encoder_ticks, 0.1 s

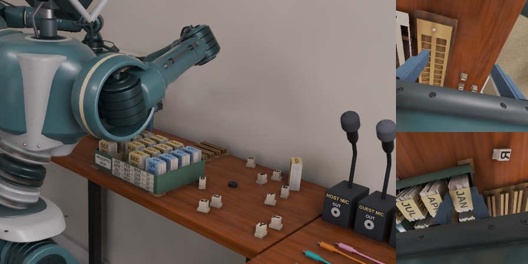R joints 107 -7 -115 80 -67 68 -10, 416 100 879, 1 0 -100, 100 -1 1, 30. L joints 134 66 -125 117 -73 89 135, 380 309 986, -1 1 -100, -100 0 1, 110. Torso joints 336. Base. Camera -620 -1021 1377, 72 63 -30, 67 -74 5
3268,1964,741,2960,1283,2819,1929,30,3573,2804,621,3383,1220,3058,3587,110,336,0,0,2048

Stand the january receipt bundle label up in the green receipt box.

3267,1964,740,2961,1282,2817,1930,45,3574,2804,621,3383,1220,3058,3587,110,336,0,0,2048
